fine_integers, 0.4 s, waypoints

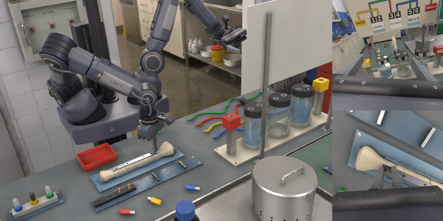R 421 -11 51, 0 0 -100, 50 -87 0, 17. L 318 544 299, 100 -4 -8, -6 -96 -27, 110. Base. Camera 1340 -429 741, -78 41 -47, 51 86 -9
42095,-1056,5117,30323,8051,6,1676,31786,54423,29881,-21677,3483,-20137,11000,0,0,0

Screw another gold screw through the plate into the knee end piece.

42099,-1107,5149,30347,7980,1,0,31800,54411,29863,-21660,3491,-20140,11000,32,58,3
